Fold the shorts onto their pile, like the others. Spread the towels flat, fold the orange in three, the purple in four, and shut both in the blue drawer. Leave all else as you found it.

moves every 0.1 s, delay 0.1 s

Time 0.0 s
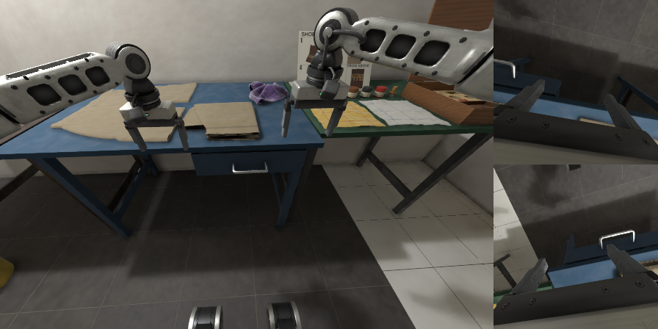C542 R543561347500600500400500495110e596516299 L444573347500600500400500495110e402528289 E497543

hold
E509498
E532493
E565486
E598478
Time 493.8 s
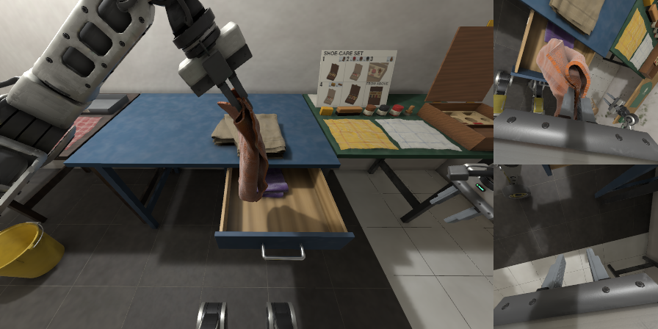C545 R631599306500600509500491600040e633532230 L507542331550586510584449518007e425535304 E500545

L538504492500508498500
L538504494500506497500
L538504495501505497500
L538505495501505498500
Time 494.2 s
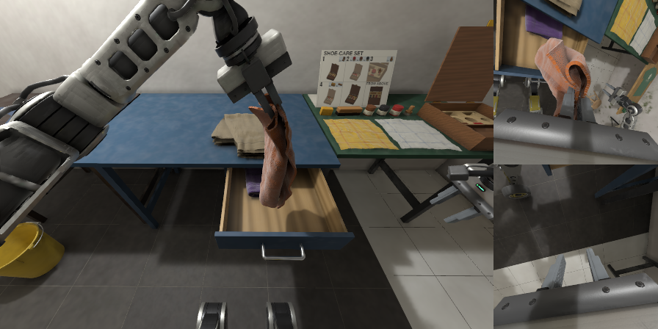C545 R631599306500600509500491600040e633532230 L524544328554584504584446509007e437536307 E500545

L538506496501504498500
L538508496501504498500
L537510496500504497500
L537511497500503498500
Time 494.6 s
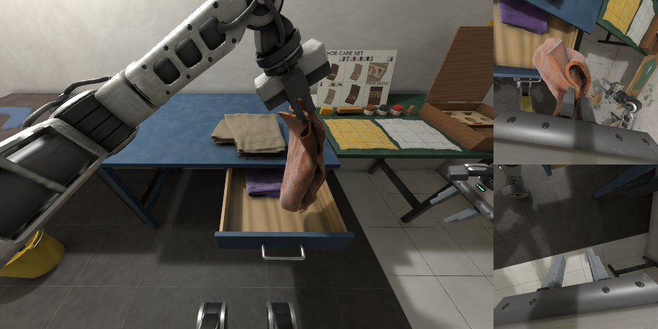C545 R631599306500600509500491600040e633532230 L540547327556583502583444503007e450536308 E500545

L537512498501502498500
L534511498501502498500
L529510498
L521507499500501499500
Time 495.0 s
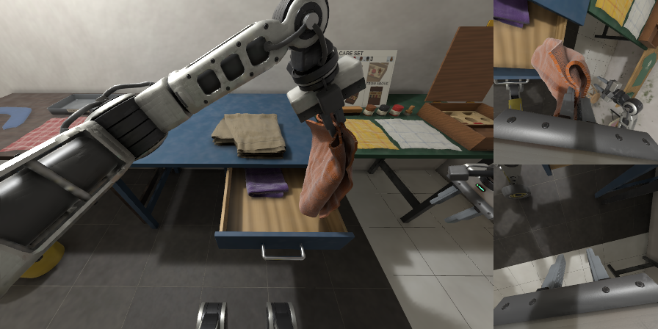C545 R631599306500600509500491600040e633532230 L555552326558582500582442501007e461536306 E500545

L515505500
L507503500
hold
L500499500501500499500
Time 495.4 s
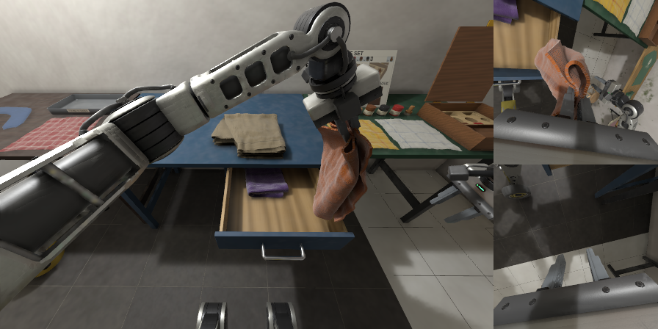C545 R631599306500600509500491600040e633532230 L561554325558581499581442501007e465536306 E500545

hold
hold
hold
hold
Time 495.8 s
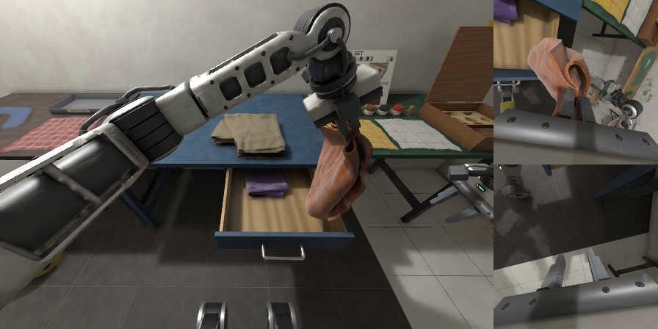C545 R631599306500600509500491600040e633532230 L561554325559581500581441500007e465536306 E500545

hold
hold
hold
hold
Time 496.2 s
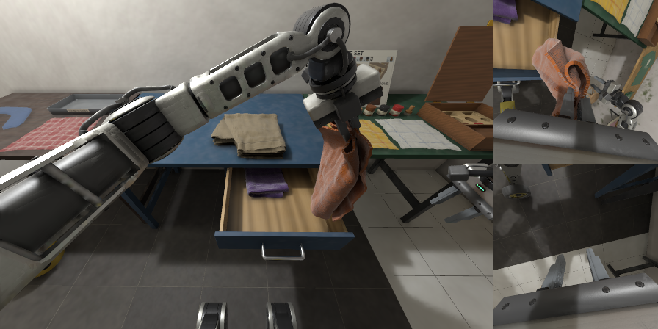C545 R631599306500600509500491600040e633532230 L561554325559581500581441500007e464536306 E500545

hold
hold
L500500500
hold
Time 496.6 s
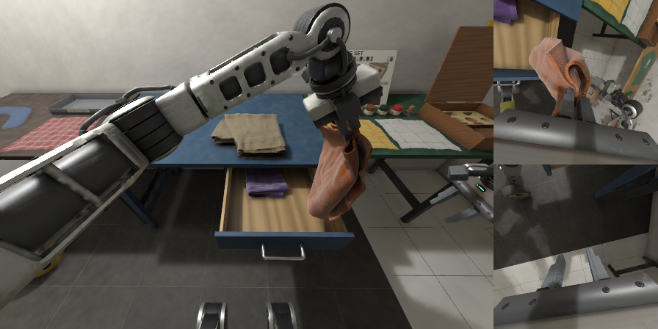C545 R631599306500600509500491600040e633532230 L561554326559581500581441500007e464536306 E500545

hold
hold
hold
hold
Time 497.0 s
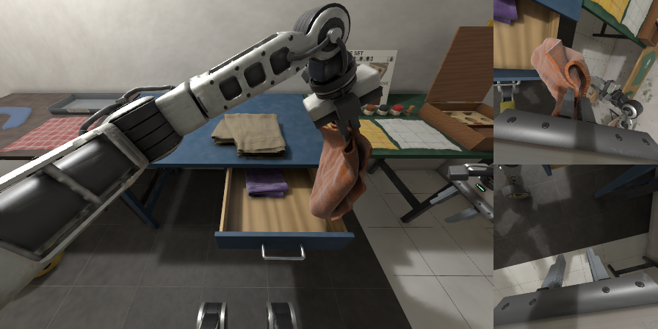C545 R631599306500600509500491600040e633532230 L561554326559581500581441500007e464537306 E500545

hold
hold
hold
hold
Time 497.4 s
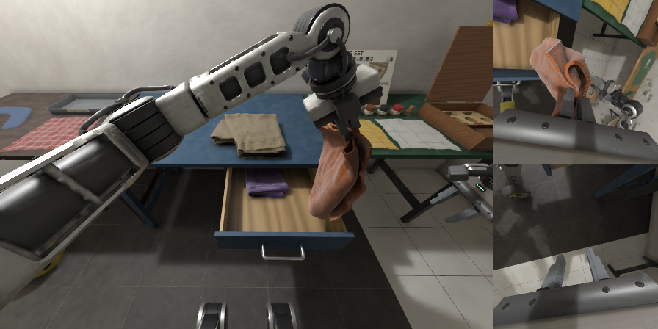C545 R631599306500600509500491600040e633532230 L561554326559581500581441500007e464537306 E500545

hold
hold
hold
hold
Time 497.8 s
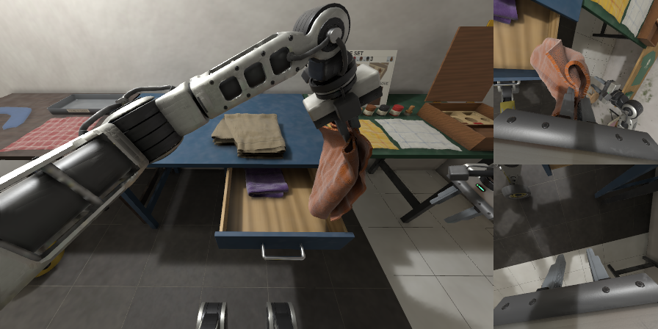C545 R631599306500600509500491600040e633532230 L561554326559581500581441500007e464537306 E500545

hold
L498502500
L496504500
L494507499
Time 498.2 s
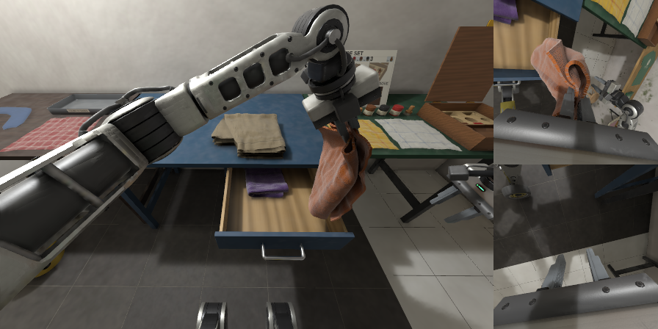C545 R631599306500600509500491600040e633532230 L560555326559581500581441500007e464537306 E500545

L493509499
L493511499
L495513499
L499514499
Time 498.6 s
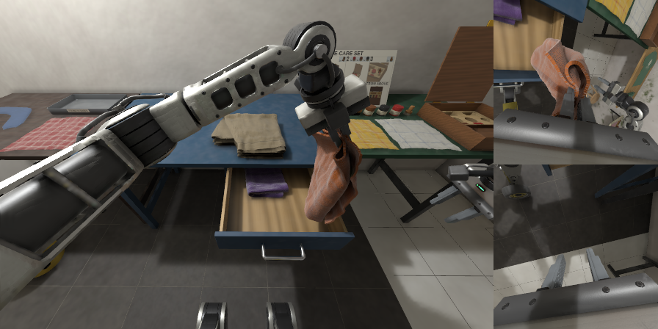C545 R631599306500600509500491600040e633532230 L557560325559581500581441500007e460541306 E500545

L502514500
L504514500
L506514500
L508514500
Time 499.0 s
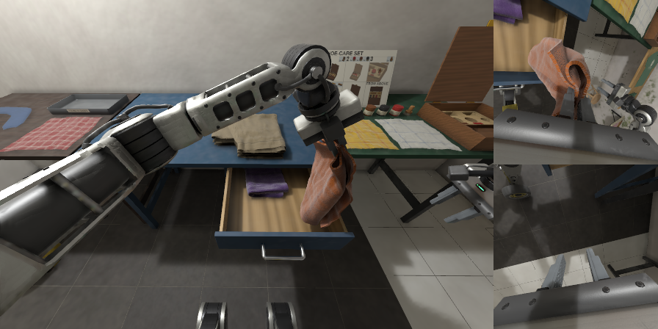C545 R631599306500600509500491600040e633532230 L558565325559581500581441500007e460543306 E500545

L508513500
L508513500
L508513500
L509513500
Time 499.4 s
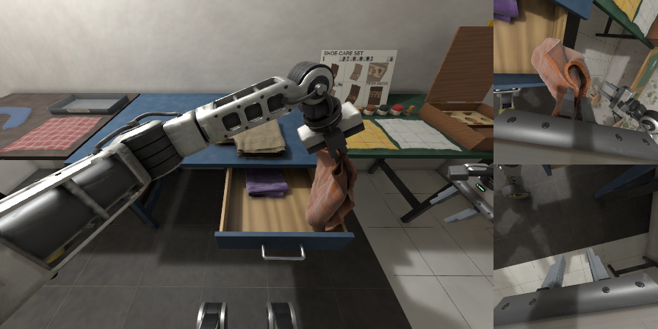C545 R631599306500600509500491600040e633532230 L562571325559581500581441500007e463546305 E500545

L509512500
L508511500
L507509500
L506507499
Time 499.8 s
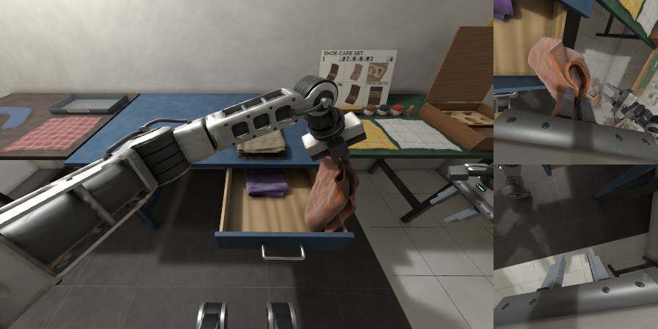C545 R631599306500600509500491600040e633532230 L566577325559581500581441500007e467548303 E500545

L504504500
L502502501
hold
hold
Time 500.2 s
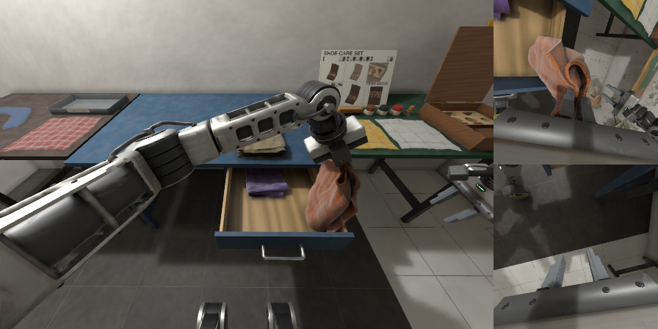C545 R631599306500600509500491600040e633532230 L567578325559581500581441500007e468548303 E500545

hold
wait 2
L498502500
L496505500
L494508500
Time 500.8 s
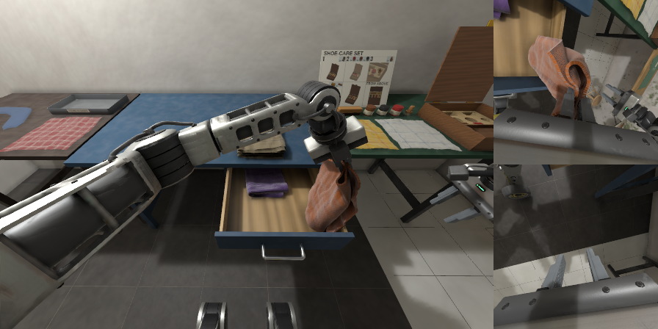C545 R631599306500600509500491600040e633532230 L566578325559581500581441500007e467549303 E500545

L491510500
L489512500
L488513501
L487513501
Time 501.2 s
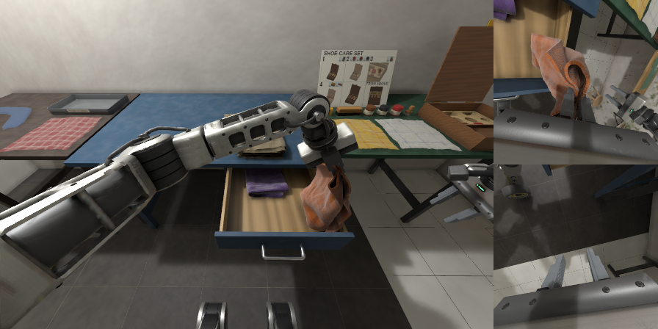C545 R631599306500600509500491600040e633532230 L562583325559581500581441500007e462552303 E500545

L486512500
L485512500500501500500
L484512500
L484511500
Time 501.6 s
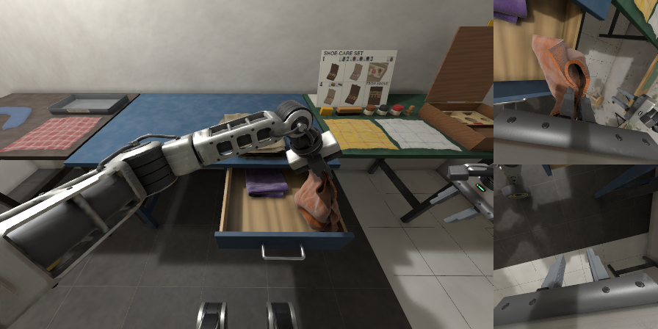C545 R631599306500600509500491600040e633532230 L556588325559581500581441500007e456556303 E500545

L485511500
L484511500500500501500
L484511501
L484510500500501501500
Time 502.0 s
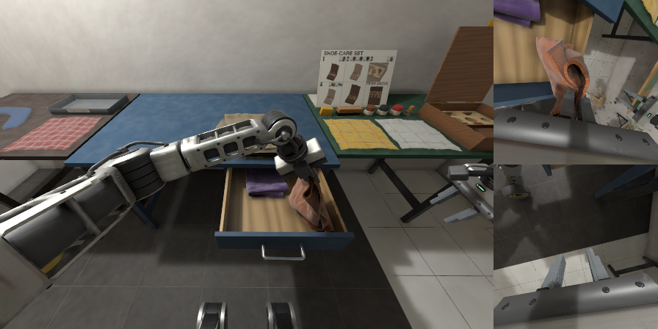C545 R631599306500600509500491600040e633532230 L549593325558582500582442501007e449559302 E500545

L484510500
L483510500500500501500
L483511500501500501500
L484511500501501501500
